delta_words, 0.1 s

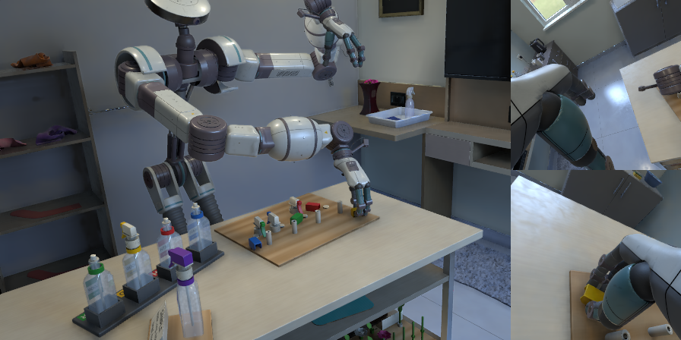R 280 625 1414, 0 100 0, 18 0 -98, 17, tips 21 40 152, 34 77 154, 8 78 154. L 300 188 1769, 0 100 0, -68 0 73, 119, tips 21 14 152, 30 -130 154, 6 -130 154. Base. Camera 656, -3 31 95, 100 9 0

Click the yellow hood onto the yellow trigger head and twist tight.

R left 9 up 5 near 5 ccw 1 close 15t503528490i498485495m499487495 L right 0
